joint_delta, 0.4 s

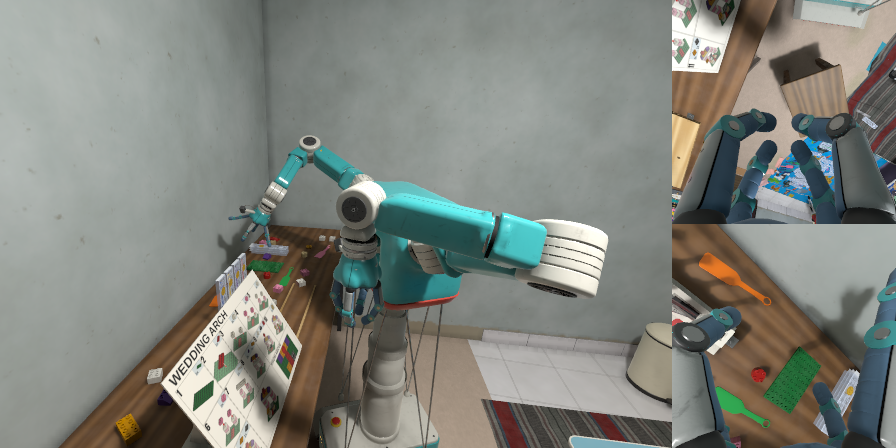R joints 114 78 -123 123 -117 57 8, 488 -359 238, 52 -20 -83, -36 -93 0, 90, tips 0 -54 123, 95 0 110, 0 49 123, -95 0 110. L joints 65 112 -42 128 -60 96 -89, 285 412 360, 0 0 -100, -62 -79 0, 23, tips 0 18 123, 18 0 123, 0 -18 123, -18 0 123. Torso joints 448. Base. Camera 451 873 710, -24 -91 -33, -97 25 3

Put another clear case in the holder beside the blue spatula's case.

R406640515409638434203476t500512500i502500498m500488500r499500499 L499500499501499499500499t500500500i500500500m500500500r500500500 T501 B500500500
